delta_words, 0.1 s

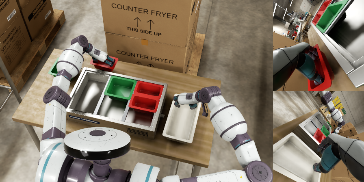R 257 1492 1067, 10 95 31, -95 -1 31, 53, tips 21 21 153, 30 95 155, 6 95 154. L -255 1602 1518, 10 93 36, -96 0 28, 92, tips 16 -8 155, 31 -124 153, 6 -116 158. Base. Camera 1678, -1 78 62, 100 2 0

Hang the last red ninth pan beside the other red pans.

R near 1 tipaway 0 open 1t500500500i500500500m500499499 L right 3 up 55 near 6 tipaway 0 open 27t501534491i500484495m499484498 B500500500
